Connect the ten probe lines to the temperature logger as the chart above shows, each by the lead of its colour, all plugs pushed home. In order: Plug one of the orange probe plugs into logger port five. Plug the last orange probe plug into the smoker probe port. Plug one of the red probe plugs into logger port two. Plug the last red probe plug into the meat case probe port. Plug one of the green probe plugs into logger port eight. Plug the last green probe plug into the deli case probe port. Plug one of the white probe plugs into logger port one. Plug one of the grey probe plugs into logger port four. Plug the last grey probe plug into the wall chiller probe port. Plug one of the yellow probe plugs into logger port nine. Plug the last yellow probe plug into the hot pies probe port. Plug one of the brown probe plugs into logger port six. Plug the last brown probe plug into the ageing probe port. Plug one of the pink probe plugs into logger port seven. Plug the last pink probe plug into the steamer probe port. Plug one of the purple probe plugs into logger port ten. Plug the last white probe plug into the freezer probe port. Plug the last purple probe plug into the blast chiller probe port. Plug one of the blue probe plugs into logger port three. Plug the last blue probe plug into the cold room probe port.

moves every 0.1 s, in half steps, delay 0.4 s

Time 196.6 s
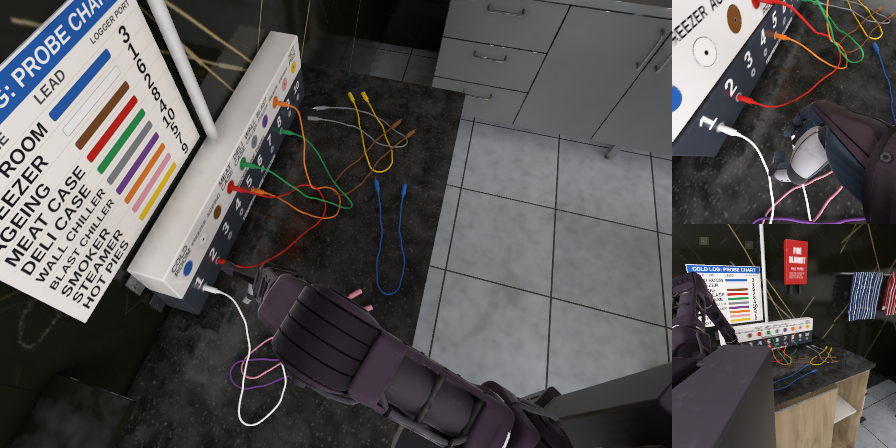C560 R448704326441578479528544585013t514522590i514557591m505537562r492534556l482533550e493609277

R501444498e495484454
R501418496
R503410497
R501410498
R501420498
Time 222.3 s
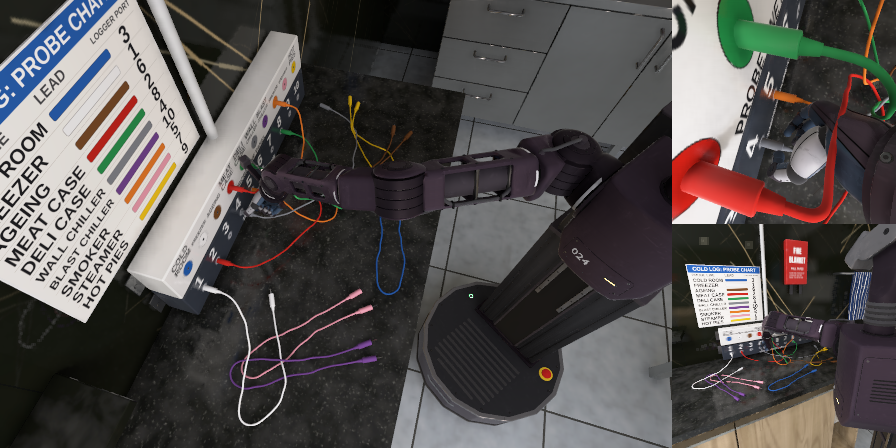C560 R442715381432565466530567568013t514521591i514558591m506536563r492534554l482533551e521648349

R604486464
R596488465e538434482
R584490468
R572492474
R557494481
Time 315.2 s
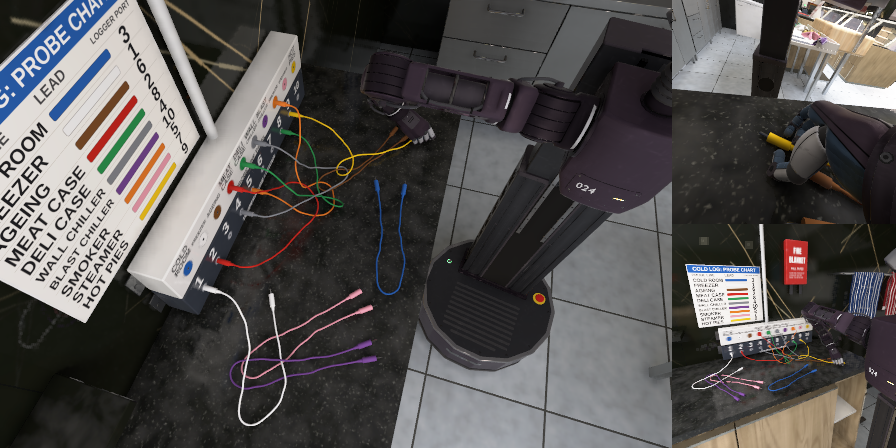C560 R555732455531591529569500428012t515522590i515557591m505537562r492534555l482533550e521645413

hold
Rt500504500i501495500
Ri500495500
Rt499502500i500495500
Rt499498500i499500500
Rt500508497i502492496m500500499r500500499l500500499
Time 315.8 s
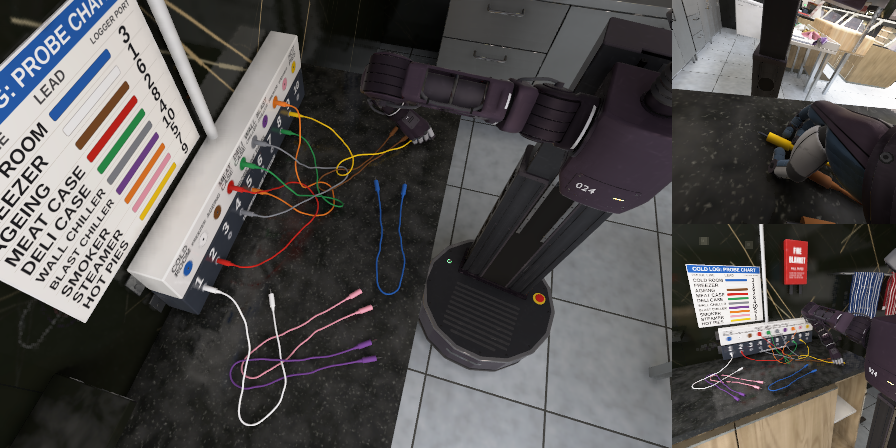C560 R555732455531591529569500428007t515525591i515553592m505537562r492534555l482533550e521644413

Rt501517491i503485490m500500497r500500497l501500498
Rt502521488i504481487
Rt502520488m500500497l501500498
Rt502520489m500500497r500500498l500500498
Rt502518490i504483489r500500498l500500498
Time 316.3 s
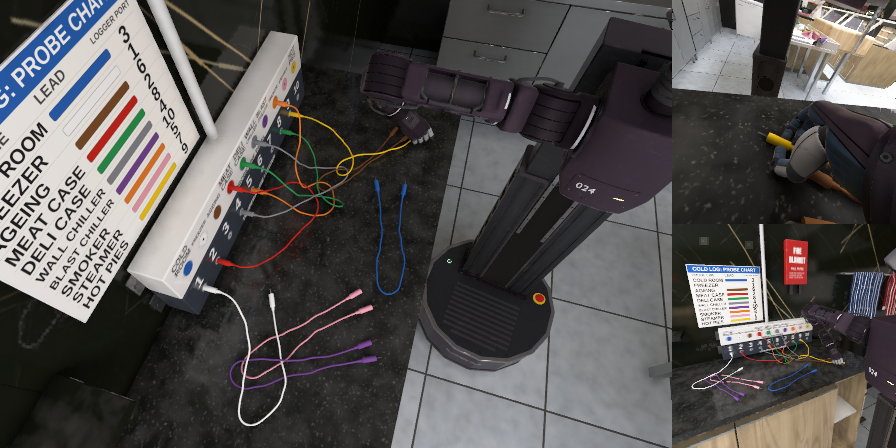C560 R555732455531591529569500428002t516528589i516547590m505537562r492534555l482533550e521645413

Rt501516491i503484490m500500497r500500498l500500498
Rt501514492i503486491r500500498
Rt501512494i503488493m500500498r500500498l500501498
R502496498t500511494m500500498r500500498
R500478498t501512494m500500498
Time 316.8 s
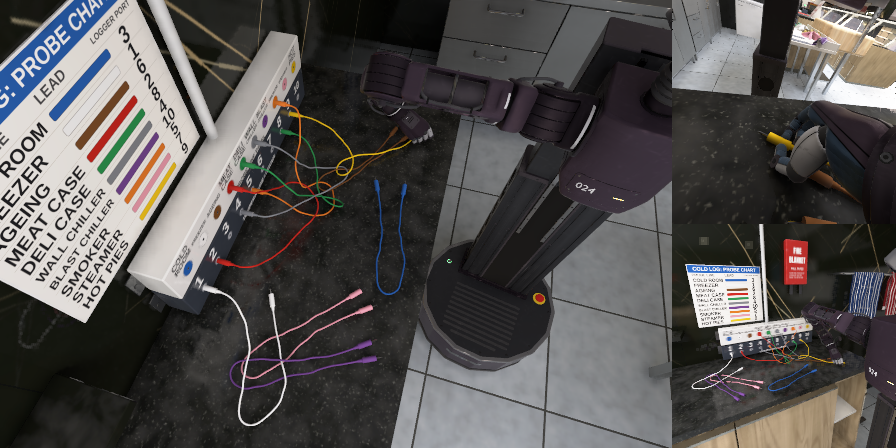C560 R555732455531591529569500428000t516529589i516547590m506537557r492534551l482533546e521645413

R500454498502498500500t501510495i502490494m500501498r499501499l500501499
R494436499508494501500t500506497i501494497l500501499
R490434500516486503500t500505498r500501499
R486446502523480506500t500507497i500493496r500501499
R484462501527476507500t501509496i502492496r500501499
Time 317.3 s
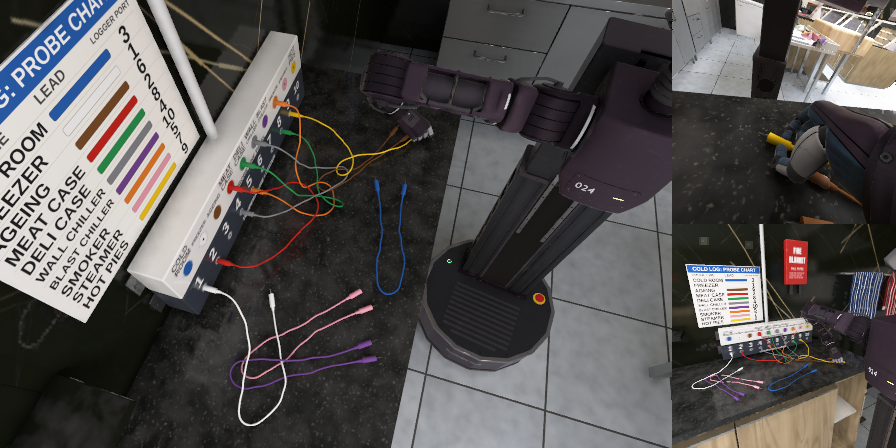C560 R554729456530591529569500428001t515529589i516547591m506537554r492534548l482534544e521644413

R481470503527474509500t501510495i502491495
R481474503527474511500t501509496i501492496r500501499
R479474504526474513500t501505498i500495498
R477476504526474515500
R475478506525474517500i501495497
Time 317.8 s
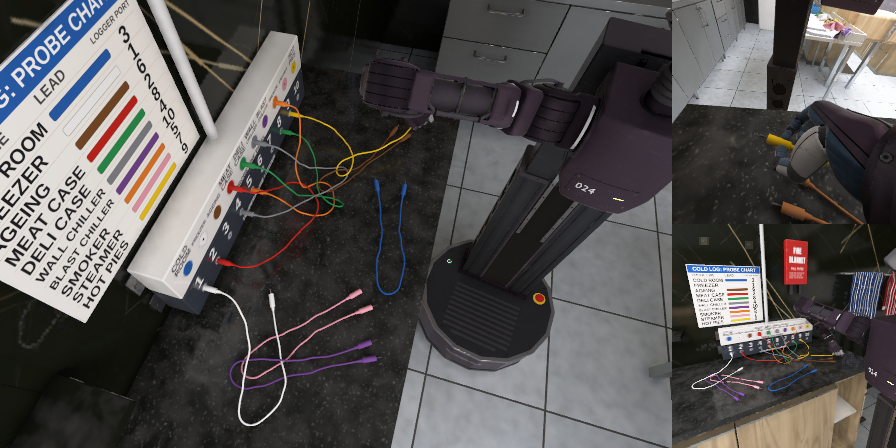C560 R551716457520585548579515441002t515528590i516547591m506538553r492535547l482535543e520636398

R473478505524472516500
R468478507521470518500
R466478508519470520500
R466478510517470521500
R466480510513470521500
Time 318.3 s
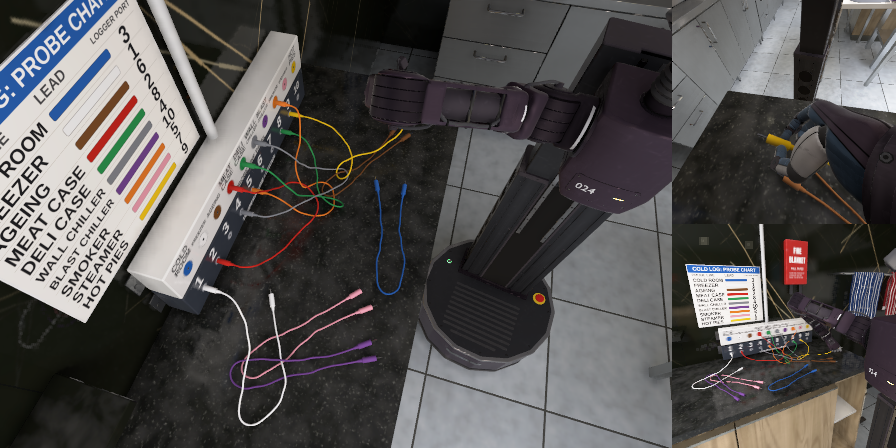C560 R544710459497573568587536466002t515528590i516548591m506538553r492536547l482535543e522630385

R466480510509468520500
R464478510507466517500
R464478510505464515500
R464478510502462513500
R464478510498462510500
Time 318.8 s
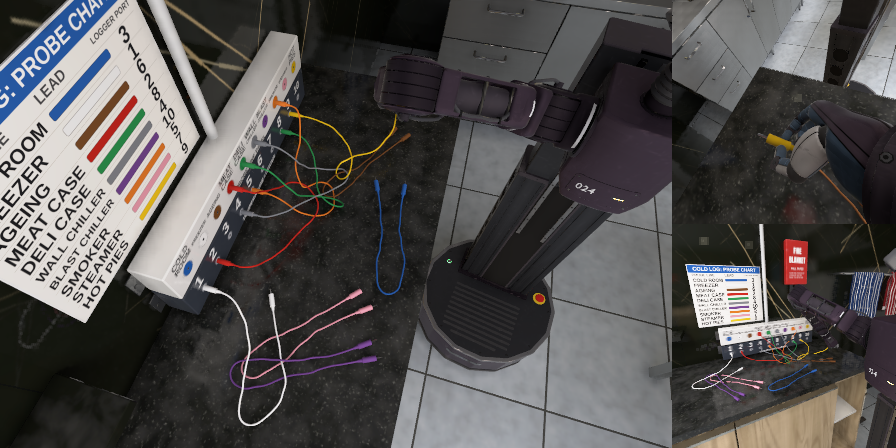C560 R533704462466560572584554495002t515528590i515548591m506538553r492536547l482535543e526621381

R464478510497460508500
R466480510497460506500
R466480510496460501500
R466480508494462497500
R468480507495462495500
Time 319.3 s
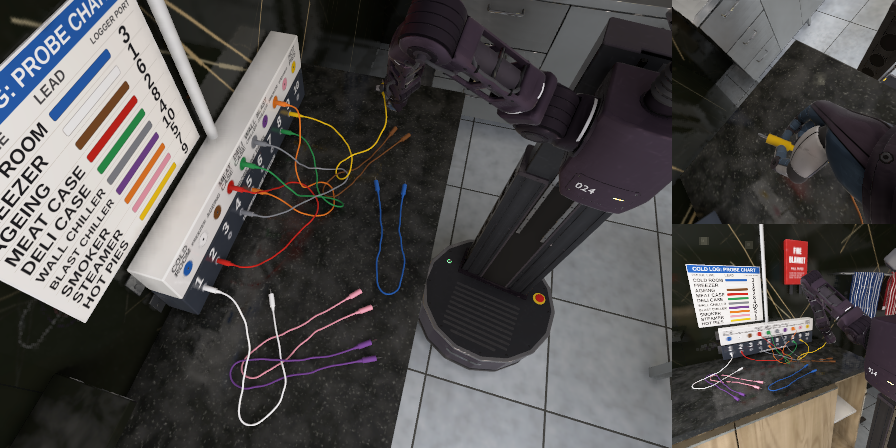C560 R523699464439554558575563521002t515528590i515548591m506538553r492536547l482535543e533606396

R470482507497464495500e523484532
R474484508497468493500e511494516
R477486504497472493500e503498505
R479486502499474492500e500500500
R481486503499474492500e498502502
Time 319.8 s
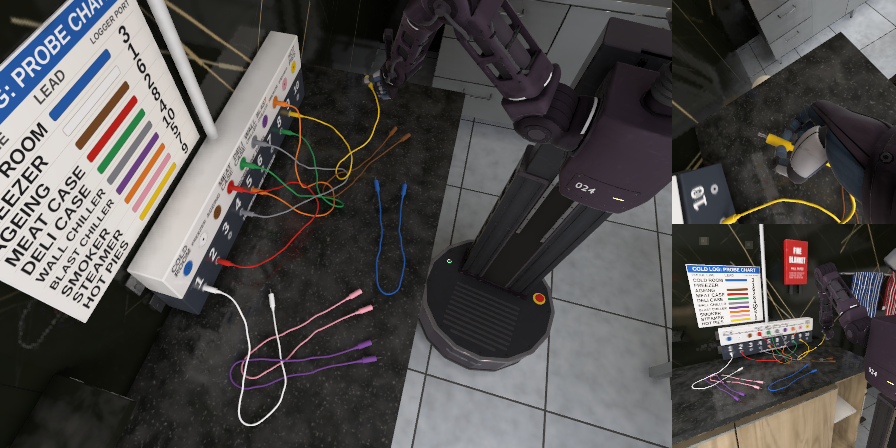C560 R513694466424557531564563543002t515528590i515548591m506538553r492536547l482535543e543597409

R481488505499472492500e497504504
R481488507500472490500e497504504
R479488506500472488500e489510496
R477488506500468486500e468524474
R475490506501466484500e452540461
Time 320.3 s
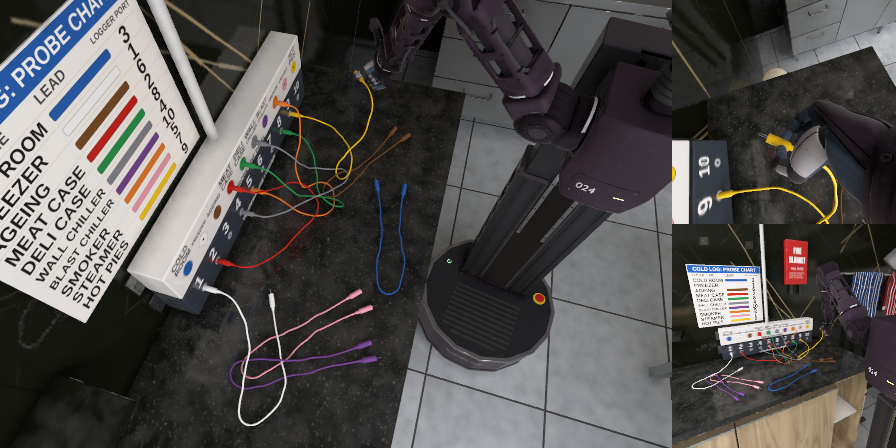C560 R507691467423562511556560556002t515528590i515548591m506538553r492536547l482535543e544596411

R473490505501464482500t501506497i501494497e448548460
R471490505503464482500e453552469
R470492507503464482500t502507497i502493496e460548483
R468492509505466485500t502509496i502492495e472540499
R459496511505468485500t502510495i502491494e478536512
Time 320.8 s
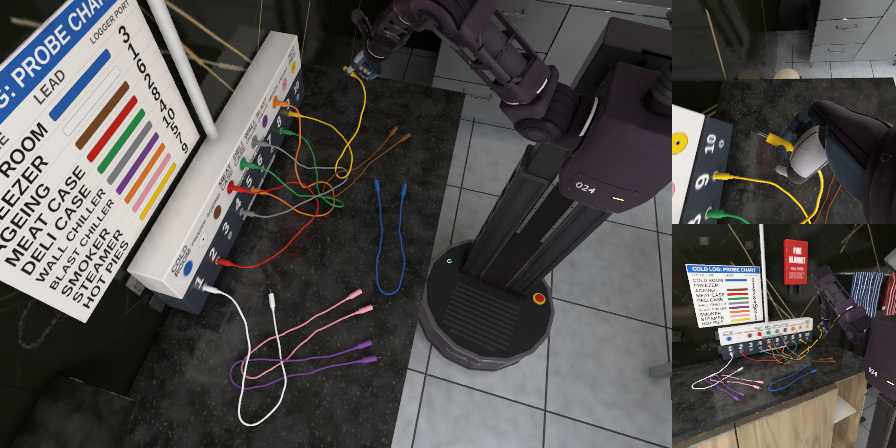C560 R501688469430571491546554570002t515528590i515548591m506538553r492536547l482535543e539600407

R449500515504470487500t501511494i501489493
R440510518503482492500t501510495i499490494
R436520519t502511494i499489493
R445524515t502513494i500488493
R457520511
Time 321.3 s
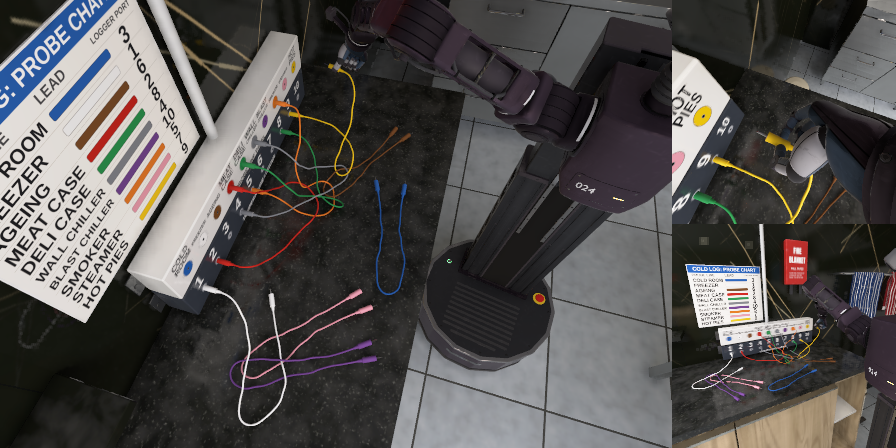C560 R492687471448581475531546584002t516528590i519547591m506538553r492536547l482535543e530611403

R479510504i502489493
R494502501500500500500
Rt501508496i502492495
Rt501504498i501495498
Rt500504498
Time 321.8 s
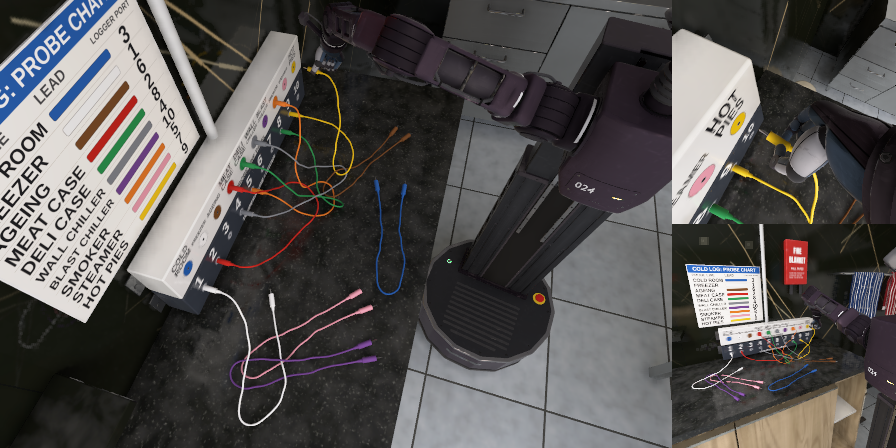C560 R478692475451583473527544586001t516529590i515547591m506538553r492536547l482535543e525623409

Ri500495497
hold
hold
hold
R498498500500494498500
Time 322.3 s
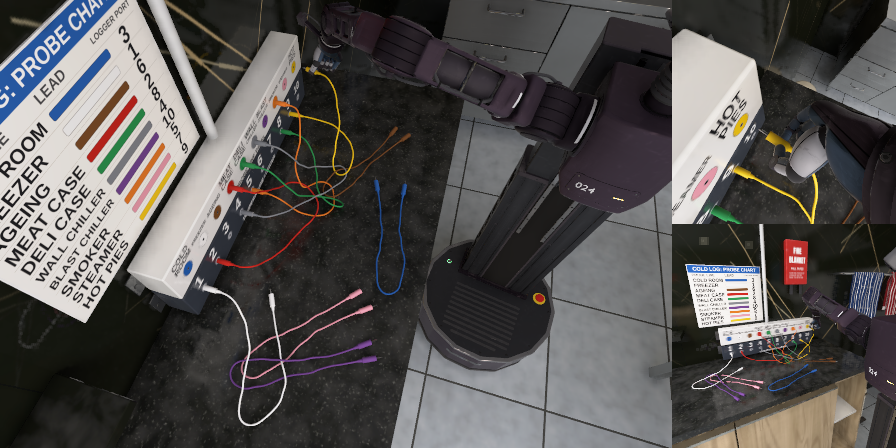C560 R478693475451583473527544586002t516528590i516547591m506538553r492536547l482535543e525624409

R492498501499488496500
R485496503499484496500
R481496505498486498500
R485498503
R489498502500496500500
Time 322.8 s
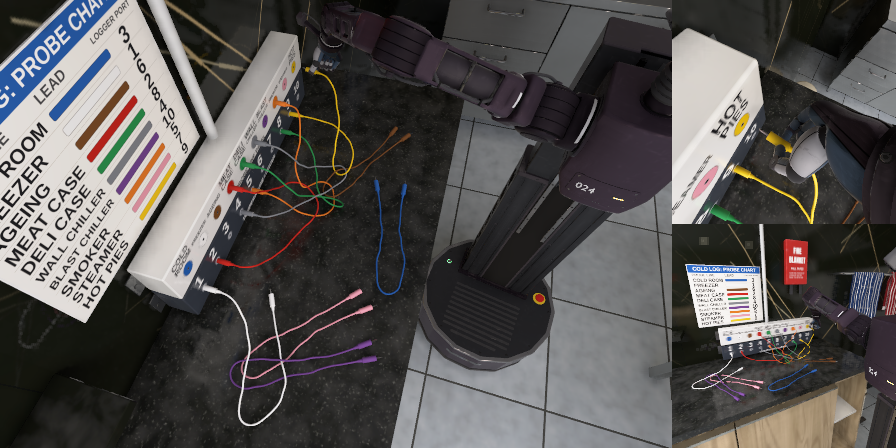C560 R478692475453583472525544586002t516528590i516547591m506538553r492536547l482535543e525624409

R492498501
R494498501
R494498501
R496498501
hold
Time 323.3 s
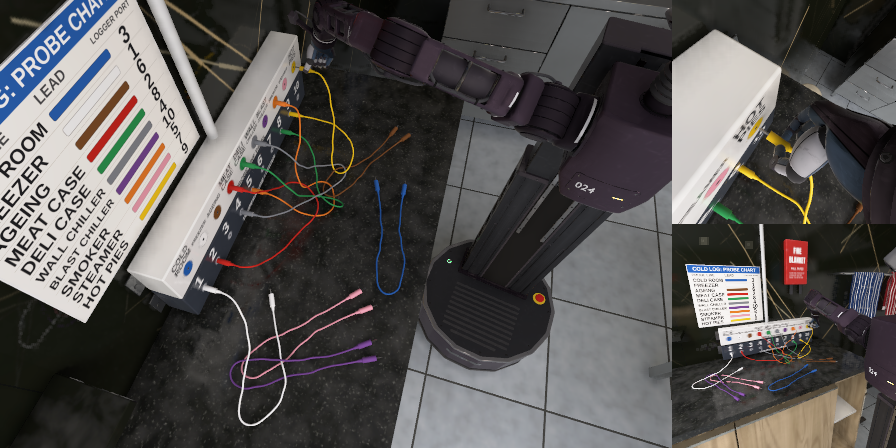C560 R474692476457584467519544588002t516528590i516547591m506538553r492536547l482535543e524628413

R500498498
hold
hold
hold
Rt501508497i502493496
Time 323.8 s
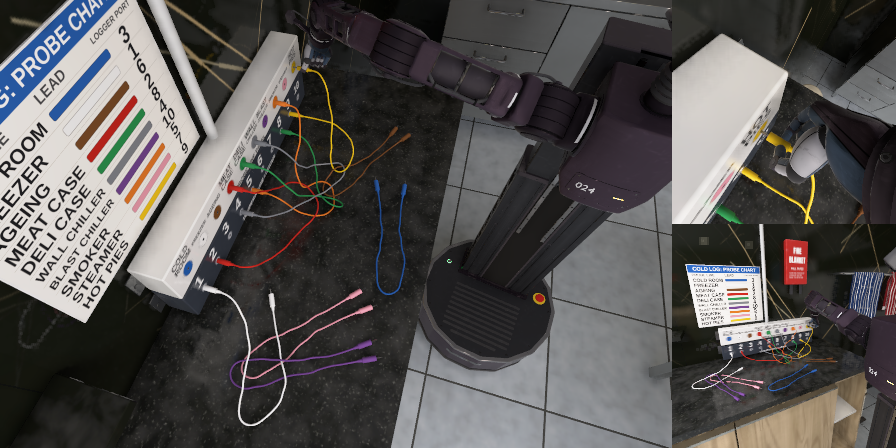C560 R472692477457584467519544588002t516528590i516547591m506538553r492536547l482535543e524629415

R500500498500502500500t501509496
R496498497503508509500t501510496i502491495
R492498499505514517500t501512494i501488493e503486492
R490496496505516519500t501513494i500486491
R489496496503514517500t502515492i499483488
R490498498503512509500t504517490i503483487
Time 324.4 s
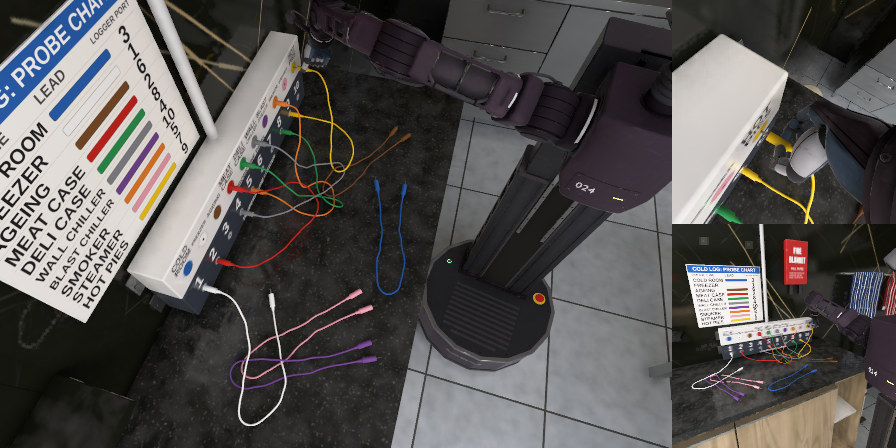C560 R472692477457584467519544588002t516528590i517548591m506538553r492536547l482535543e524629415

R488498500502510502500t505519489i505482486
R486498500500508498500t505520488i505481485
R486496502498506498500
R484498501
R482498501
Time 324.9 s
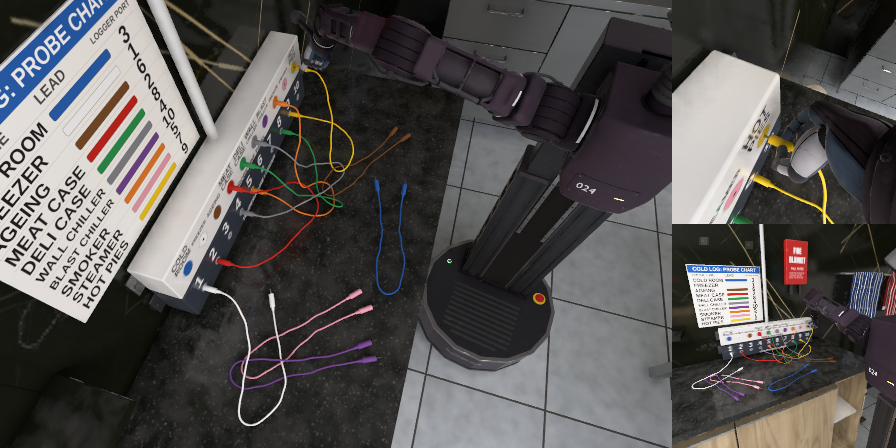C560 R470692477443579475524544586001t514529589i515547592m506538553r492536547l482535543e525627412

hold
R488500500
Rt505519488i505481486
hold
hold
